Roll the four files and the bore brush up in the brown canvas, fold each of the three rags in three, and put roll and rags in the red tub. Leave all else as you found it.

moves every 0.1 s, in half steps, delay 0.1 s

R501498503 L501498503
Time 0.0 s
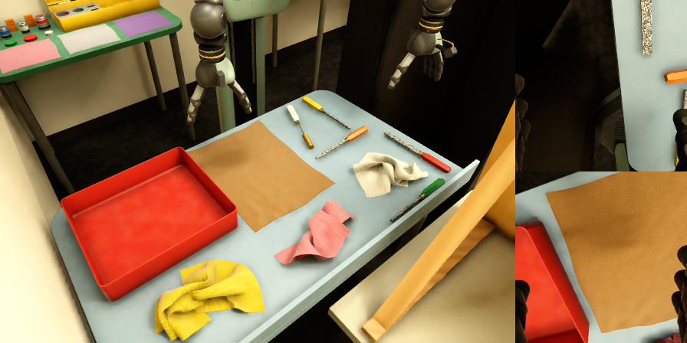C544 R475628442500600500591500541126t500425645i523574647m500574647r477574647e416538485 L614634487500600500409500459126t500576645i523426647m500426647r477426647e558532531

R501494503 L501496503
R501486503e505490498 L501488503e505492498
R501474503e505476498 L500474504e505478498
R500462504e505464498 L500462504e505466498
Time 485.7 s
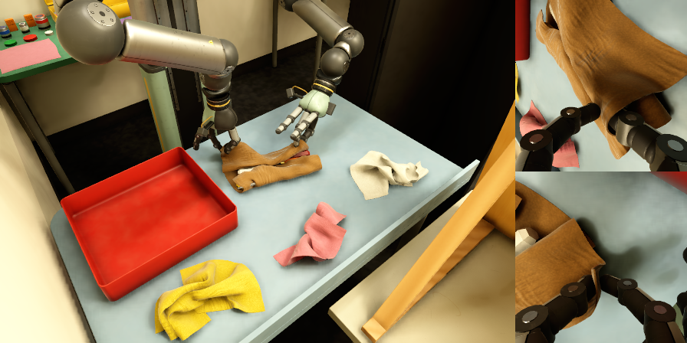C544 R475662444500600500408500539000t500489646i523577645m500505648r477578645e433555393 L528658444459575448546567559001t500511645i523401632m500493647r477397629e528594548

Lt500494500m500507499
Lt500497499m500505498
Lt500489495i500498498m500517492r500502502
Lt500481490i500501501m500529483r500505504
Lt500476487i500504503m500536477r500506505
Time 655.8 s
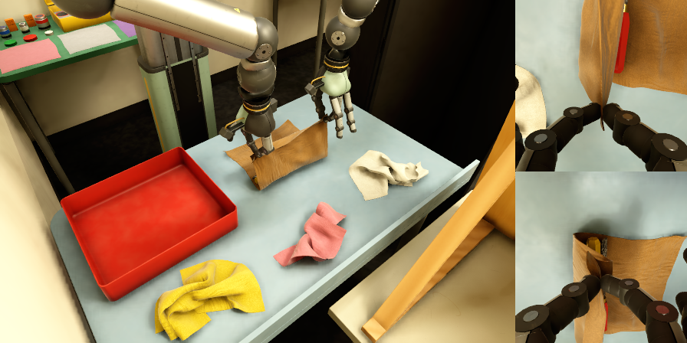C544 R499641418499599516433487573000t500490645i523578645m500506647r477577645e439533386 L545641452494600502440495580000t500510646i523422645m500494648r477416643e581536507

R494500501
hold
R496498502
hold
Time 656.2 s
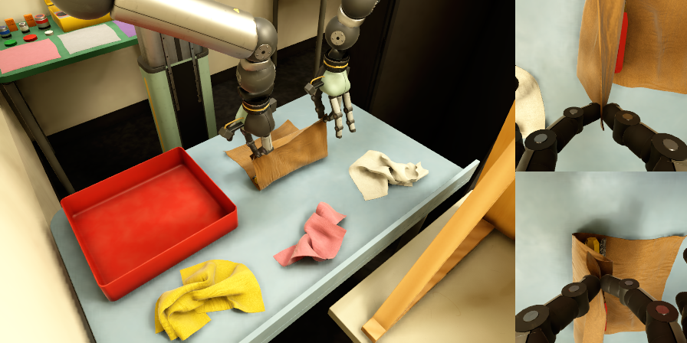C544 R499642419499599516433487573000t500490645i523578645m500506647r477577645e439534386 L545641452494600502440495580000t500510646i523422645m500494648r477416643e582536507

L498500503
R494500501 L497500505
R492502504 L494502508499500497500
R489504509498502499500 L491504511496500495500
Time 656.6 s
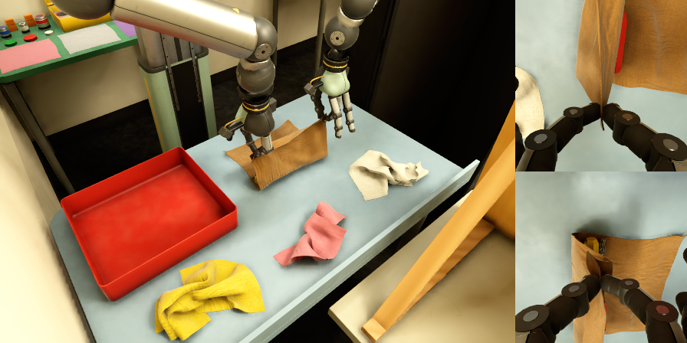C544 R498642419499599516433487573000t500490645i523578645m500506647r477577645e439534386 L544641452495600502440495580000t500510646i523422645m500494648r477416643e582536507

R488506511497502498500 L488504514496500492500
R486508514495502497500 L489506517494500491500
R485508516495502497500 L488510518494500491500
R486510517495502497500 L488512518494500491500
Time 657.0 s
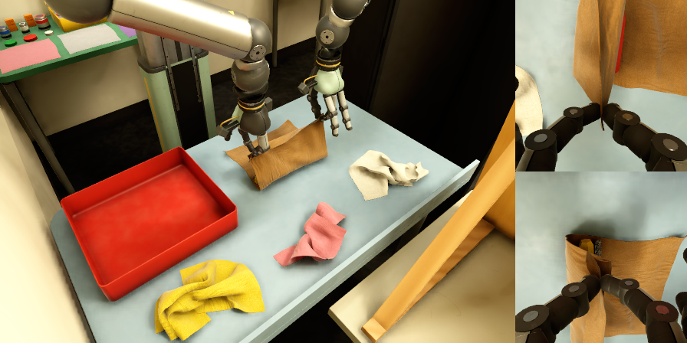C544 R496643421501599513434491574000t500490645i523578645m500506647r477577645e438535385 L542643455500600498440502580000t500510646i523422645m500494648r477416643e582537509

R487512516495502497500 L486512517494500491500
R487512513495502497500 L487512516494500491500
R487512513495502497500 L488514514494500491500
R487514513495502497500 L490516515494500491500
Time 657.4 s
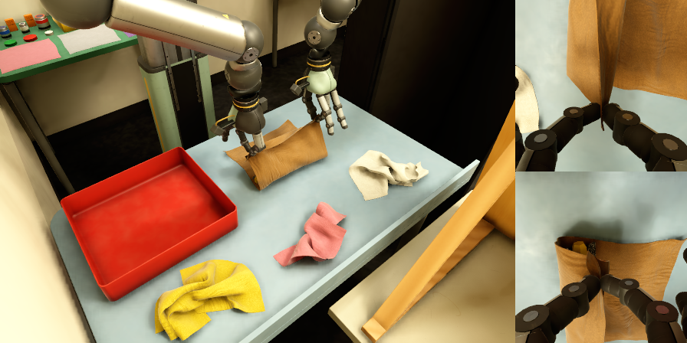C544 R494646424503599510435495576000t500490645i523578645m500506647r477577645e436537386 L540645457506600493440509580000t500510646i523422645m500494648r477416643e581540510

R487518513493502496500 L490516515493500493500
R488518511493502496500 L491516513491500492500
R488518511493502496500 L491518513492500490500
R491518511495502497500 L490518512494500491500
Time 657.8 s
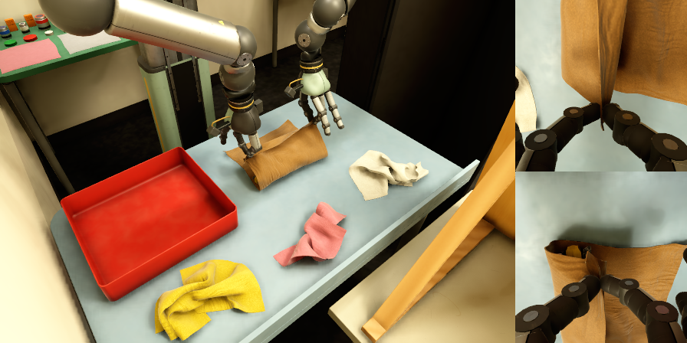C544 R493649426506600506436500576000t500490645i523578645m500506647r477577645e435540386 L539649459511599488441516579000t500509646i523422645m500494648r477416643e581543512

R490518508495500497500 L491518511494502491500
R491516506493500496500 L494518508494502491500
R491516506493502496500 L494516508494500491500t500483492e495510497
R493516507495502497500 L494516508494500491500
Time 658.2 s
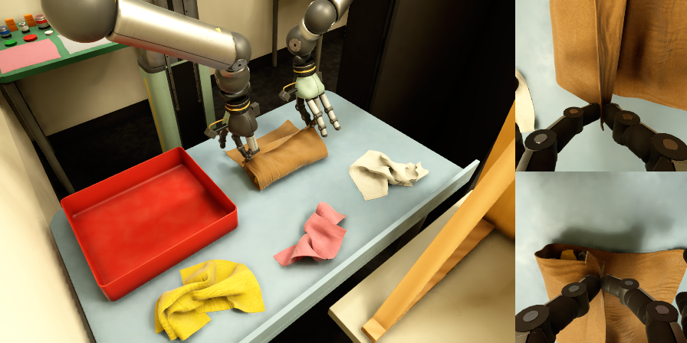C544 R491654428510600501436505577000t500490645i523578645m500506647r477577645e435543387 L537653461518597483443524578000t500509646i523422645m500494648r477416643e579547513

R491516506495502497500 L496516507492500490500
R492516504495502497500 L496516507494500491500
R495514504495502497500 L496516507494502491500
R495514504495502497500 L496516507493502493500
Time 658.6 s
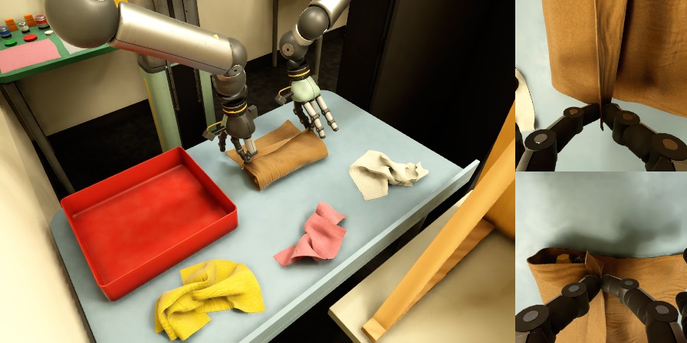C544 R491657429512599497438510578000t500490645i523578645m500506647r477577645e435546388 L536657462524595479445531577000t500509646i523422645m500494648r477416643e578549512

R494514501 L497514505494500494500
R496514502497500498500 L498514503494500494500
R497514501495500497500 L499516502493500496500e497510508
R497514501496500495500 L502516501493500496500e498510513
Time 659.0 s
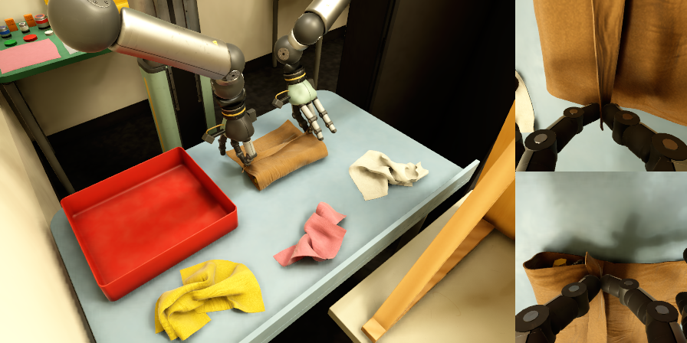C544 R490660429514599495439513578000t500490645i523578645m500506647r477577645e434548389 L536660462528593474447537576000t500509646i523422645m500494648r477416643e577552513

R497514501498500496500 L501516503494500494500e498510511
R496514499497500498500 L501514503494502494500e497506501
R497512498497500498500 L500514500495502497500
R498508499497500498500 L503510499495500497500
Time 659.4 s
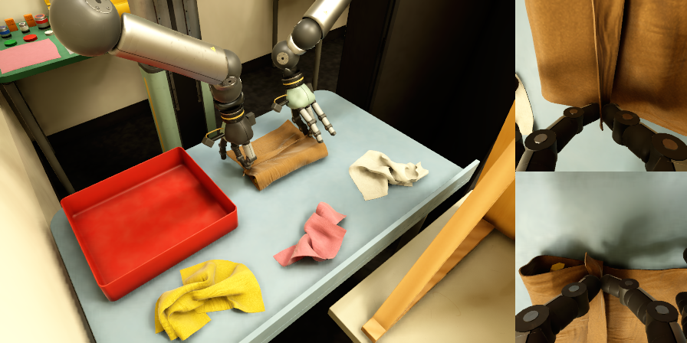C544 R491663429516598492439516578000t500490645i523578645m500506647r477577645e434550390 L536663462530591470448542575000t500509646i523422645m500494648r477416643e576554514

R498506499 L502506501
hold
hold
hold
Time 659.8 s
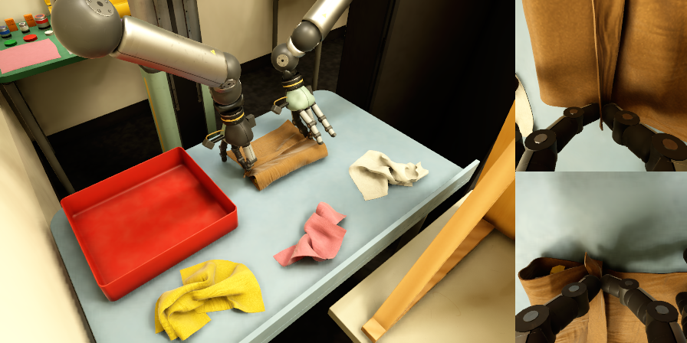C544 R491664429517598491439518577000t500490645i523578645m500506647r477577645e434551390 L537665462531590469448544574000t500509646i523422645m500494648r477416643e576554513

Rt500514493i500502499m500478488r500503499 Lt500486493i500498499m500522488r500494496
Rt500504497i500511494m500492494r500511494 Lt500496497i500489494m500508494r500493495
Rt500493499i500517490m500507498r500518490 L501500503t500507499i500483490m500493498r500487491
R496500502502500501500t500489500i500519488m500513500r500516490 L501502503502500501500t500511499i500481488m500487499r500482487
Rt500488501i500516489m500514501r500513491 Lt500513500i500484489m500486500r500483487
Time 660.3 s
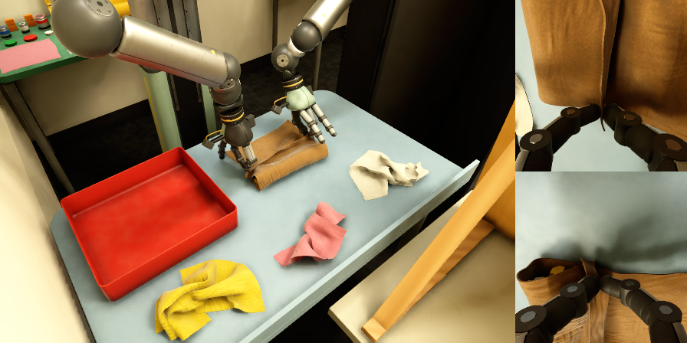C544 R491665429517598491439517577001t500488644i523590638m500508645r477590639e434551390 L537665462531590469449544574003t500512645i523410638m500491646r477411640e576554513

R498500503502500501500t500493501m500509501r500510492 L496500502502500501500t500508500m500491501r500489491
R497500505503500502500 L495500504502500501500m500497500r500496496
R496502507503500502500t500499500 L493502507503500502500t500501500r500499499
R493502510503500502500 L491502511503500502500
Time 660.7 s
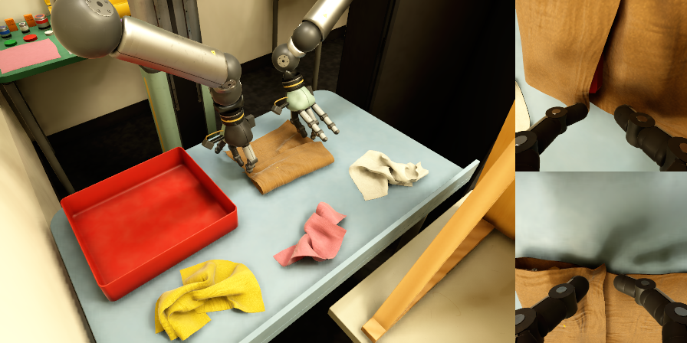C544 R490665429515599493439515578021t500480645i523603629m500519646r477601630e434551390 L536665463530591470448542575023t500521645i523397629m500481646r477398630e576554514

R491504513505500503500 L490502512503500502500r500499499
R487504516505500503500 L487502516505500503500
R487504516505498503500 L486504517507498504500
R487502516505498503500 L486502517507498504500
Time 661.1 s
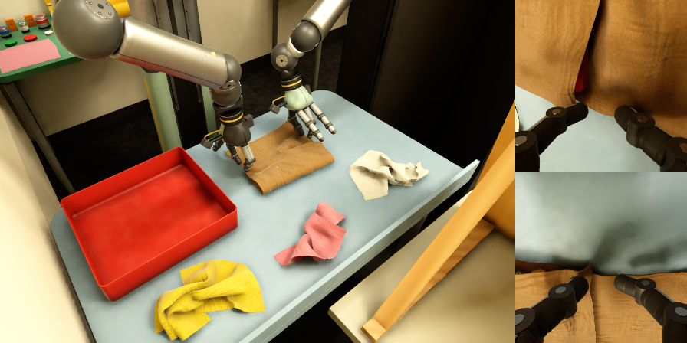C544 R489666432513599496439511578022t500479645i523603629m500519646r477602629e434552391 L535666465528592473447539576023t500521645i523397629m500481646r477398629e575556515

R487500516504500505500 L486500517507500504500
R486498517504500505500e508498503 L486498517506500506500e500500500
R488496518505500503500 L488498518507500507500
R490494519505502503500 L488494518509500508500
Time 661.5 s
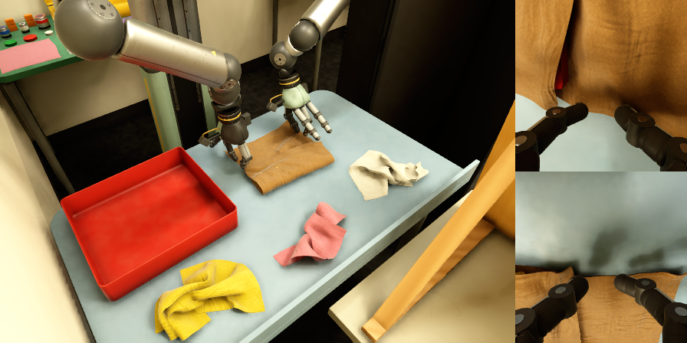C544 R486666436510600500438506578022t500479645i523603629m500519647r477602629e434552391 L531666469524595478445532577023t500521645i523397629m500481646r477397629e575557517

R491494521502502504500 L487492520509498508500
R491492521502502504500 L487492523509498508500
R491492521502502504500 L488492521509500508500
R491492521502500504500 L490492519511500509500
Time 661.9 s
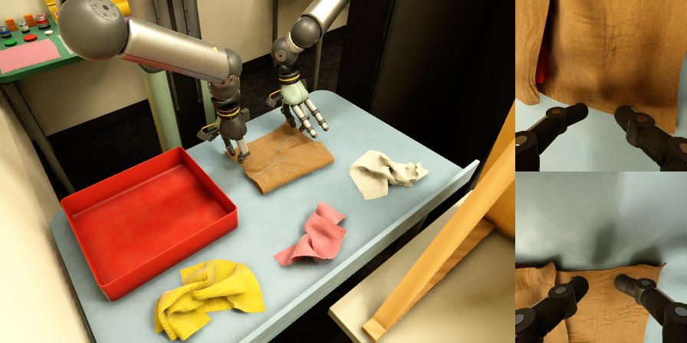C544 R484665440507600502439503579022t500479645i523603629m500519647r477602629e435553392 L529665473519597484443524578023t500521645i523397629m500481646r477397629e575557519

R491492521502500504500 L491492518511498509500
R488492521 L490492519509500508500
R488492521501502503500 L490492519509500508500
R490492519501502503500 L491492518509500508500
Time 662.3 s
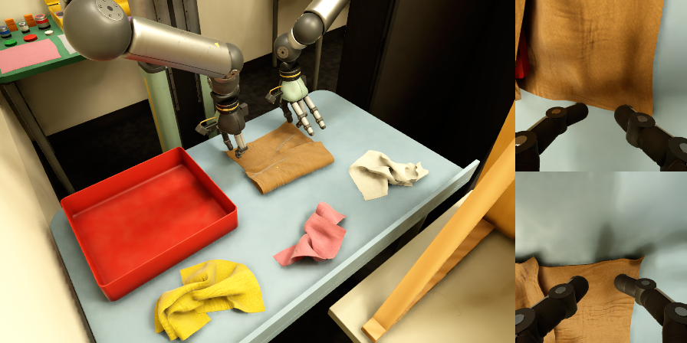C544 R482663444505600504439500579022t500479645i523603629m500519647r477602629e436554393 L527664478511599492441513580023t500521645i523397629m500481646r477397629e576556520

R491492518 L492492516510498507500
R493494514502500501500 L492494512507500504500
R496496509 L494496506505500503500
hold
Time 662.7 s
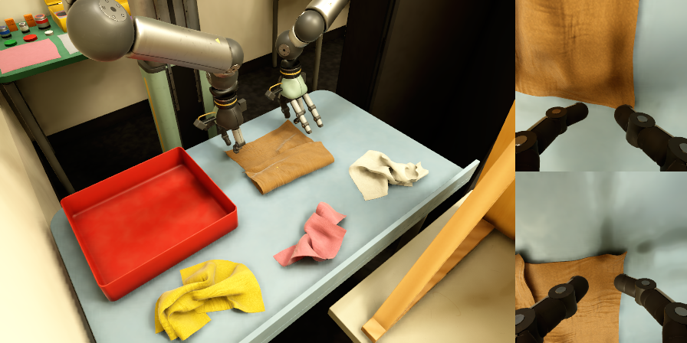C544 R481662448503600504440498580022t500479645i523603629m500519647r477602629e437554394 L525662481507600497441506580023t500521645i523397629m500481646r477397629e576556520

L499498502
R497500501
hold
L497498501
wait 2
R500500500
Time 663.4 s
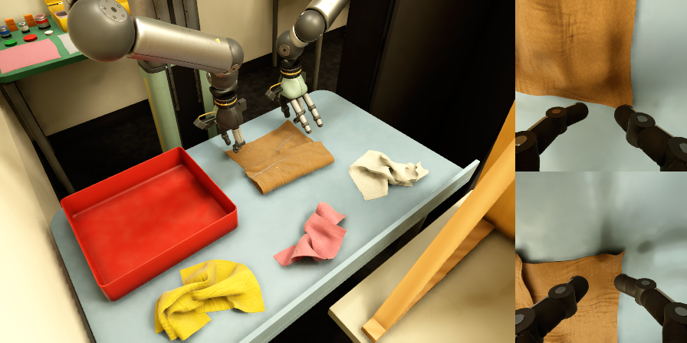C544 R480662448503600505440498580022t500479645i523603629m500519647r477602629e437554394 L525662481506600498440505580023t500521645i523397629m500481646r477397629e576556520

hold
hold
hold
R499502502499502502500 L496502502499498502500
R501504503498502503500 L496508502498496503500
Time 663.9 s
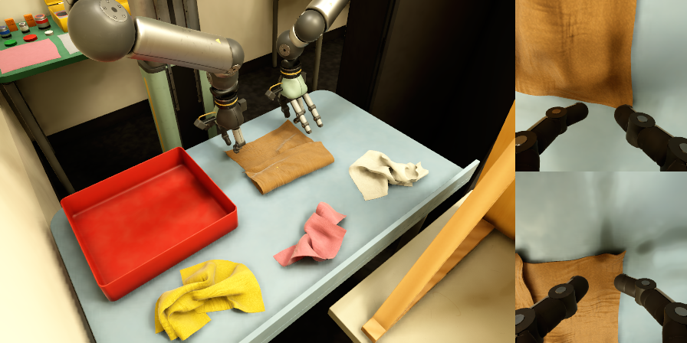C544 R481662448503600504440498580022t500479645i523603629m500519647r477602629e437554394 L525662481506600498440505580023t500521645i523397629m500481646r477397629e576556520

R503510502497504505500 L497512505499494504500
R503514502497504505500 L495514504501492506500
R501514503497504505500 L495516504499492504500
R499514502 L495516504501494503500
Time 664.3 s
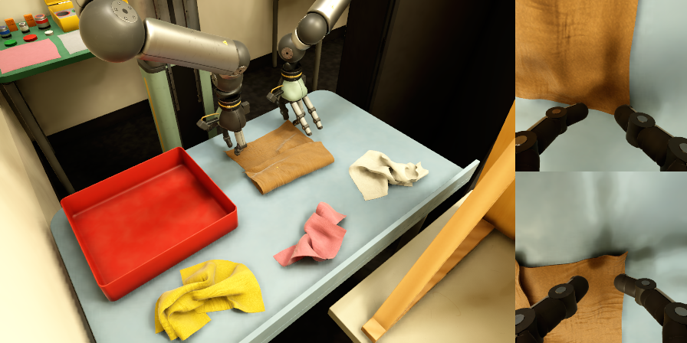C544 R482665448499600502442498581022t500479645i523603629m500519647r477602629e440556396 L525665482503600498436503577023t500521645i523397629m500481646r477397629e576556522

R497514501 L496516502
R497514501 L496514499
R498514499500500500500 L497512501
R497512501 L499512502e499500494
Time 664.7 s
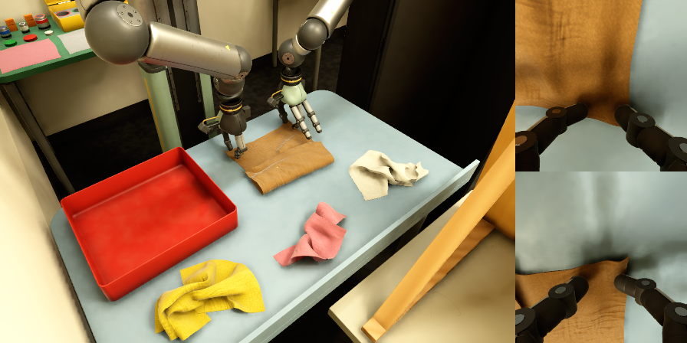C544 R481668448498600502443498582022t500479645i523603629m500519646r477602629e441558398 L524669482502600499435502576023t500521645i523397629m500481646r477397629e575558523

R499510502 L499510502
R499506502 L497506501
R496506502
Lt500501501
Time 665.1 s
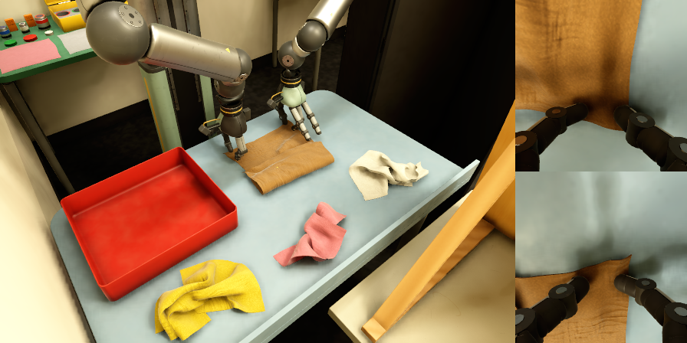C544 R482670448499600501443498582021t500480645i523603629m500519646r477602629e442559399 L524670482502600499435502576022t500521644i523397629m500481646r477397629e575558522

Lm500500501
Rt500498501
Rt500500501m500499500 Lt500500501
Rt500504500m500495500 Lt500496500m500504500
Lm500505500
Rm500495500
Rt500503501m500495500 Lt500496500m500504500
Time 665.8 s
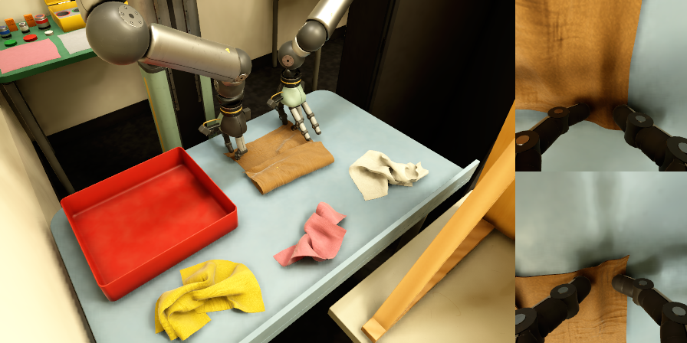C544 R482670448499600501443498582018t500482644i523603629m500517646r477602629e441559399 L524670482502600499435502576020t500520645i523397629m500482646r477397629e575558522

Rt500503501m500496500 Lm500504501
Rt500503501m500496500 Lt500497501m500504501
Rt500504500m500495500 Lt500497501m500504501
Rt500504500 Lt500496500m500505500
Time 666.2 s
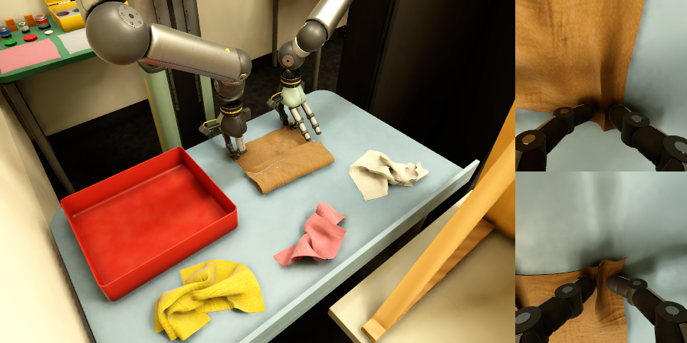C544 R482670448499600501443498582008t500486644i523603629m500512646r477602629e441559399 L524670482502600499435502576010t500516644i523397629m500488646r477397629e575558522

Rm500495500 Lt500495500m500505500
Rt500503501m500495500 Lt500495500m500505500
Rt500498501 Lt500496500m500505500
Rm500494500 Lt500496500m500505500
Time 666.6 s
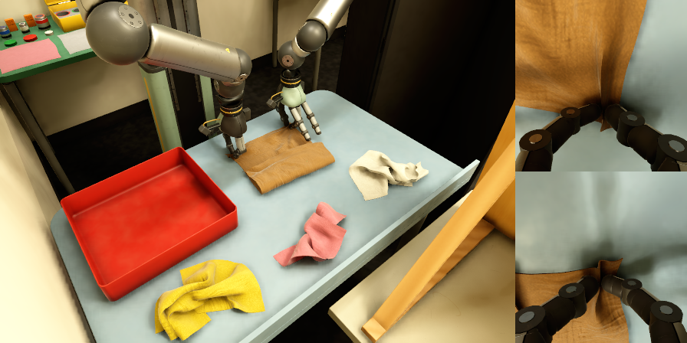C544 R482670448499600501443498582001t500489645i523603629m500508647r477602629e441559399 L524670482502600499435502576002t500512645i523397629m500493646r477397629e575558522

Rt500502499m500495498 Lt500495500m500499500
Rt500507498i500498502m500490495r500497503 Lm500499500
Rt500511496i500494505m500486492r500494505 Lt500497499m500506498r500501501
Ri500493506m500485492r500494505 Lt500494497i500503502m500513495r500504504
